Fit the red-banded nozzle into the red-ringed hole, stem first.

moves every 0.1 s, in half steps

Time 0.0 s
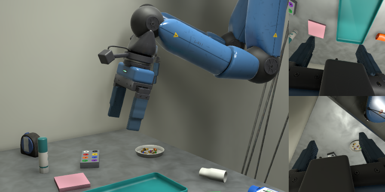C511 R496556582488599492598510481094e578525591 L486563463475597496546508411094e572531490

L500500500500500500461
R499498494501492504500 L505500513504496499500
R494496485500480508500 L514502531508488500500
R488494478502466514500 L524504552515476500500
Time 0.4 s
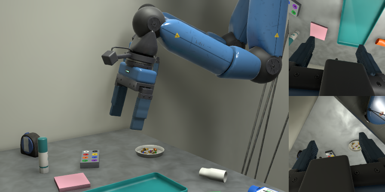C511 R495556579485598491599514491094e579525590 L488563468476597498552511415090e574532490

R484494471503454520500 L531502573522466498500
R484492469505446526500 L539502587528458497500
R483490467506440530500 L543502596534450495500
R483490467510438530500 L542500601537444492500
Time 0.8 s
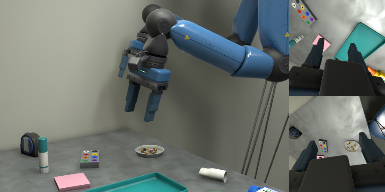C511 R491554573471595486589533533094e582526589 L496563487476597511577526442055e584531492

R483490467512440532500 L542500601538442488500
R485490467515440533500 L540502599540440486500
R485490465519440532500 L537502594541440481500
R484488463521442534500 L533502587542440479500
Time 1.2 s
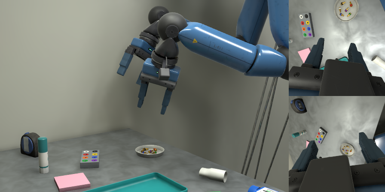C511 R487552565456588481554543572094e587528589 L505564508479593529596525490055e594530491

R486488462522444536500 L529506581541442475500
R489490464521452534500 L521510567537448474500
R492490467520460528500 L512512548529456478500
R493492473516470521500 L504512532523468484500
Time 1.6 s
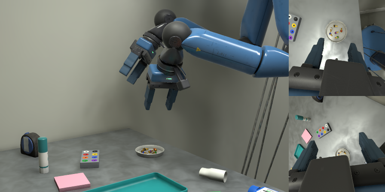C511 R485549557444579476516539591094e591529588 L509566521481588544595506530055e598529489

R493494481510482514500 L500512516515480488500
R497498488506492507500 L500508506
L499502502501498498500
R500500500
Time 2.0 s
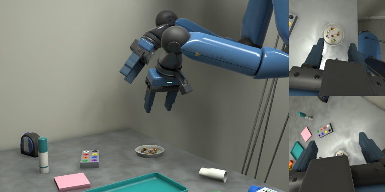C511 R484549555442578476509536593094e592529588 L509568522482587547593500536055e598529489

hold
hold
R500504500 L500504500
R500516500e500518502 L500516500e502516500
R500532500e500536502 L500532500e502534501
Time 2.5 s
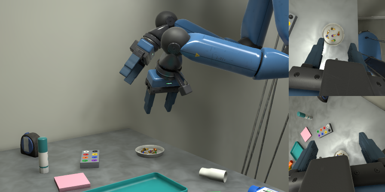C511 R484551555442578476509536593094e592530588 L509569522482587547593500536055e598530489

R500546500e502544501 L500546500e502542501
R500550500e504542501 L500550500e504540501
R500548500500498500500e504540501 L500546500e504540501
R500540500e500540502 L500540500e502540500
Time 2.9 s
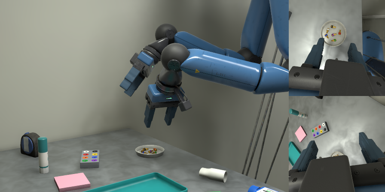C511 R484561555442578476509536593094e593540588 L509580522482587547593500536055e598539489

R500536502e500540500 L500536500e502540500
R500538500e500540500 L500538500e502540500
R500538500e500540500 L500538500e502540500
R500528500e498540499 L500528500e500540500
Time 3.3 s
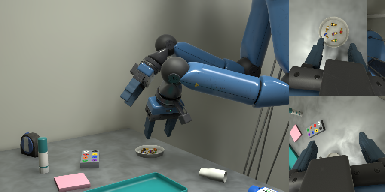C511 R484569555442578475508536593094e593548588 L509587522482587547593500536055e598548489

R500512500e498526499 L500512500e500528500
hold
hold
hold
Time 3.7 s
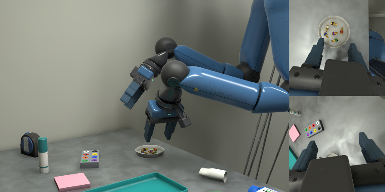C511 R484571555442577475508536593094e592552588 L509590522482587547593500536055e598551489

hold
L497506513507500502460
L495512528514500505460
L495516543521500509460
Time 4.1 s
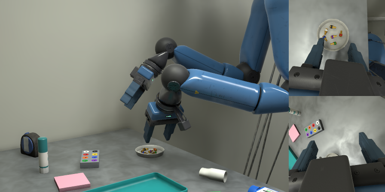C511 R484572555442578475508536593094e592552588 L508591525481584551593500536055e599551489

L494516549525500510500
L495518543525498510464
L494522534521498509500
L497520521514500507500
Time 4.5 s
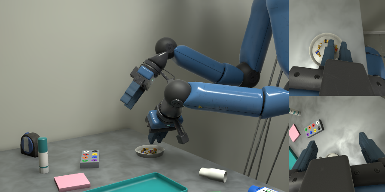C511 R484571555442578475508536593094e592552588 L507596535475573564593500536013e601551488

L498516509
hold
L500502502
hold
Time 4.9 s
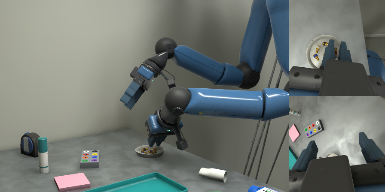C511 R484571555442578475508536593094e592552588 L507598536474570566593500536013e601551488

L502500500
hold
hold
hold
L498504500
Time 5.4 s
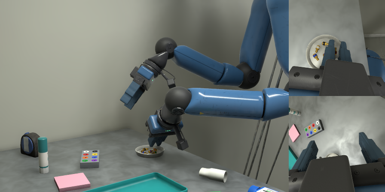C511 R484571555442578475508536593094e592552588 L507598536474570566593500536013e601550488

L498508500
L498508500
L500508500
L500510500
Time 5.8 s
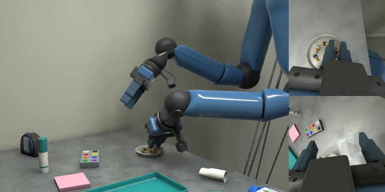C511 R484572555442578475508536593094e592552588 L507600536474570566593500536013e601551488

L502508500
hold
hold
L500500500500500500487
hold
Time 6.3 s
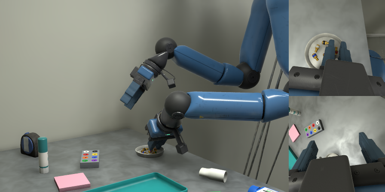C511 R484572555442578475508536593094e592552588 L507601536474570566593500536013e601551488

hold
hold
hold
hold
R496498491503494505460 L494478500500500498500
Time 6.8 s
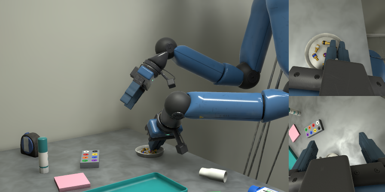C511 R484572555442578475508536593094e592552588 L507601536474570566593500536007e601551488

R491496480509486512460 L487458497502496493500
R486494471515478517460 L472452495509480473500
R487494464518474520460 L455456493516466450500
R486492460521470526460 L442462492517458438500
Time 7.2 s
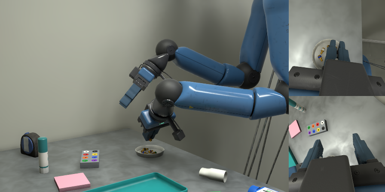C511 R482570550437573474491526596061e592552587 L501591535479571568585479548007e593553490

R485492458523468527460 L437470489516452434500
R488490460526470528472 L435476488515450430500
R490490461526470530500 L435480488513452429500
R491492463526470528500 L437482487509452430500
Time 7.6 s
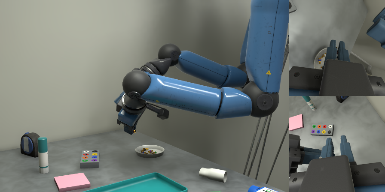C511 R479569541428564471465503593019e593552585 L487586533492571570541438567007e571554491

R489494466528472530500 L435482488506450428500
R490496468528474530500 L433482488504450429500
R490500470530476529500 L435482488503452431500
R486504471530476529500 L441482488501460440500
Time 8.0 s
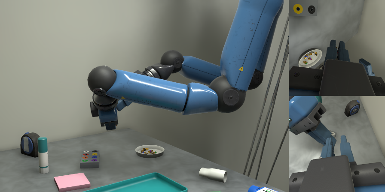C511 R476568533422554469449473582019e594552584 L472582530504570572478431568007e550550490

R485506475530476529500 L452480490498468451500
R485508481527480526500 L465482493497478466500
R486510487520486522500 L478488495499486480500
R488510495514492515500 L489494499499492490500
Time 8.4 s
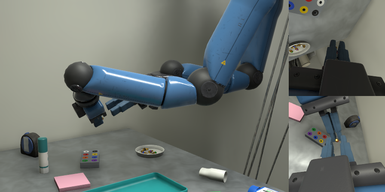C511 R473570529417545467446449567019e593552583 L464579529510568572449441563007e538545489

R491508498508494508500
R496504499503498503500
R500500500500500502500
hold
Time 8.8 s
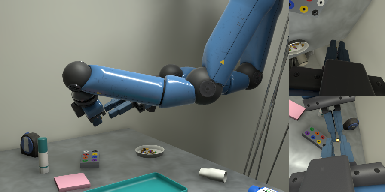C511 R472571529416542467447443562019e593551583 L463578528510568572446443562007e537545489

R500500500
R498502500
R491504496
R482506492502500500496
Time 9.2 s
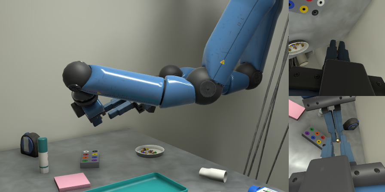C511 R471572528416542467447443562019e592551583 L464578529510568572446443562007e537545489

R479508491
R482508492
R488506495
R495504497
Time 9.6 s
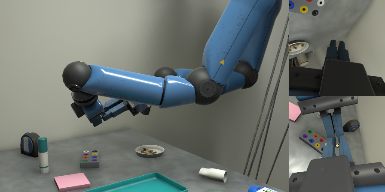C511 R467573527416543467447442562015e588550581 L463578528510568572446443562007e537545489

hold
R500498500
R500500500500500498485
hold
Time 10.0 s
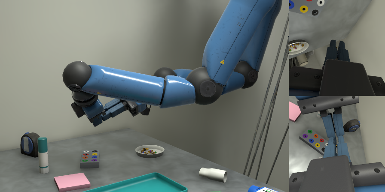C511 R467574526416543467446443562008e588550581 L464578528510568572446443562007e537545489

R500500500500500500500
hold
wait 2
L502498500500500500513
hold
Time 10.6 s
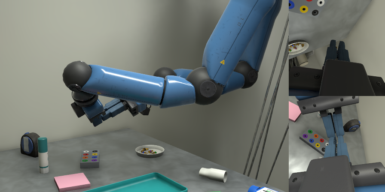C511 R467574526416543467446443562008e588550581 L464578528510568572447442562007e537545489

hold
L500500500
hold
R500498500
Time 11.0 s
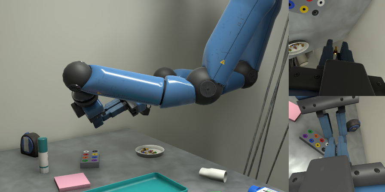C511 R467574526416543467446443562008e588550581 L464578528510568572447443562020e537545489

L494496491
L483490473
R495504495497502495500 L472486456493498504500
R486516487488506487500 L464486441480492511500
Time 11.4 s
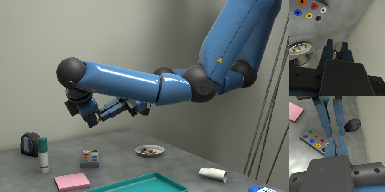C511 R466574526417545467446446564008e587550580 L459576521507571570447444563020e534544488

R478524479480510478500 L463488437467486517500
R470528473473516468500 L464490441460482521500
R468530471469522460500 L467492444457482524500
R466534472466526455500 L470494446455482526500
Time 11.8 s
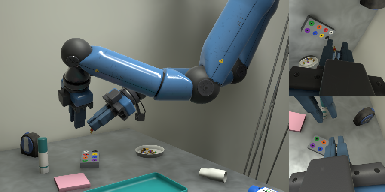C511 R459581520425558467446475580008e576545575 L451574508487588545447456572020e535544488

R471540475471526458500 L472494449458482523500
R477542481476522465500 L473492453466484519500
R486540487484514477500 L478494462474488513500
R495530495493506489500 L485496473484494508500
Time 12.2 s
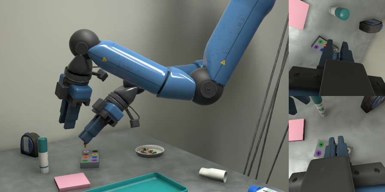C511 R454590516435568467455500589008e564537570 L446573499472594522444466575020e538545489

R500518500 L490496484491498506500
L497498495497498503500
hold
hold
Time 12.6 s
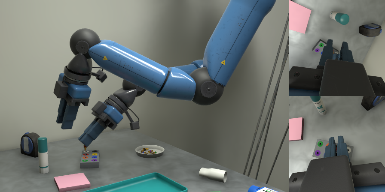C511 R454591516435568467455500589008e563536569 L445573498470593519444467576020e538545489

hold
R501506498500500502500
R503510495
R503510497 L502498500
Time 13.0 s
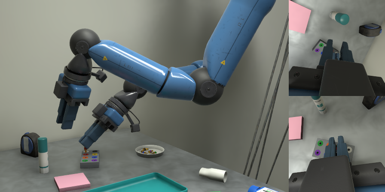C511 R455593515434568467455500589008e563536569 L445573498470593519444467576020e538545489

R502506500
R500506500
R500504500
R500504500
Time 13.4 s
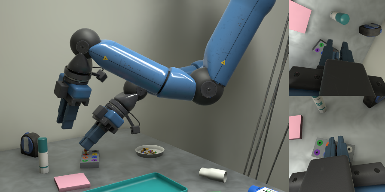C511 R455594515434568467455500589008e563536569 L445573498470593519444467576020e538545489

hold
R500502500
R500504500
hold
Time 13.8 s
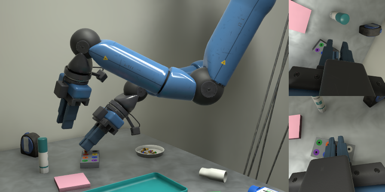C511 R455595515434568467455500589008e563536569 L445573498470593519444467576020e538545489

R500502500
hold
hold
R500504500
R500508500
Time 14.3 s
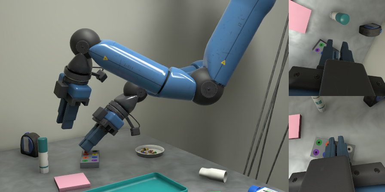C511 R455596515434568467455500589008e563536569 L445573498470593519444467576020e538545489

R500508500
R500506500
hold
hold
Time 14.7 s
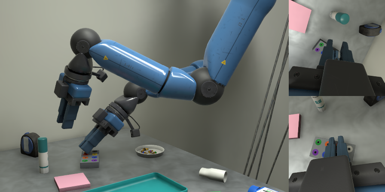C511 R455597515434567467455500589008e562535568 L445573498470593519444466576020e538545489

hold
R502506501500500500515
hold
hold
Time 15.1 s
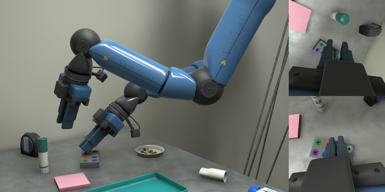C511 R455597515434567467455500589008e563536569 L445573498470593519444467576020e538545489

R500506500501500498500
hold
R500498500
R505490503500500500518
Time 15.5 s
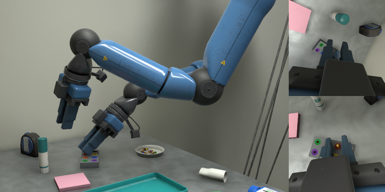C511 R454597515434568467455500589023e562535568 L445573498470593519444467576020e538545489

R507474502
R517458508 L500498500
R533448516
R540448521
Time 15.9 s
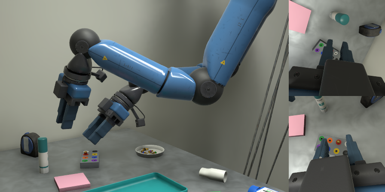C511 R459589517434568467455500589041e569540572 L445573498470593519444467576020e538545489

R540454521
R533464516
R521476511
R512488505
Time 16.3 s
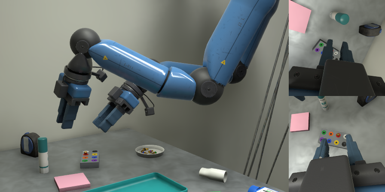C511 R466581521434568467455500589041e576545575 L445573498470593519444467576020e538545489

hold
hold
hold
R500498500
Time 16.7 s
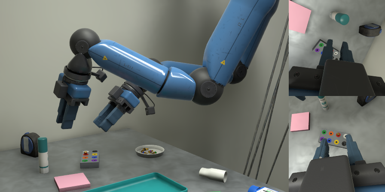C511 R466581521434568467455500589041e577545575 L445573498470593519444467576020e538545489

hold
hold
hold
hold
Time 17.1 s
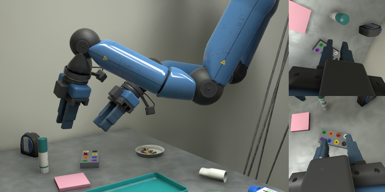C511 R466581521434568467455500589041e577545575 L445573498470593519444467576020e538545489

done
